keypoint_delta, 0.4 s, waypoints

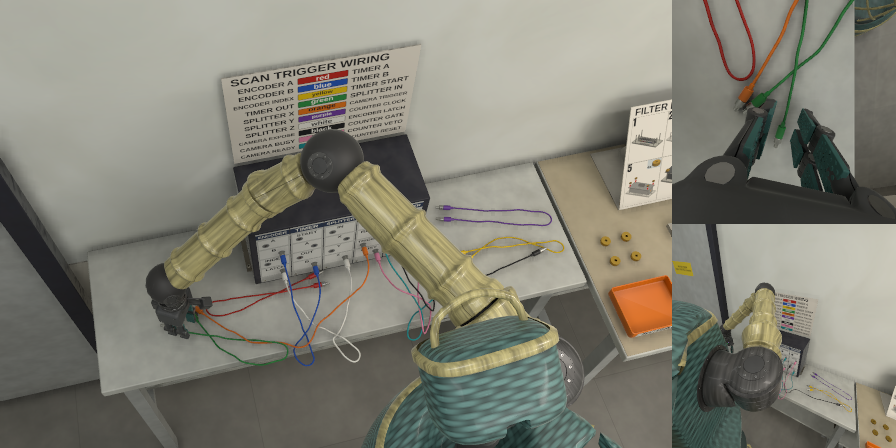R -317 1680 668, -1 100 0, -26 0 -97, 31. Base. Camera 1729, 3 87 49, 100 -3 0

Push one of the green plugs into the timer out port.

R498528498499500494501500506 B500500500
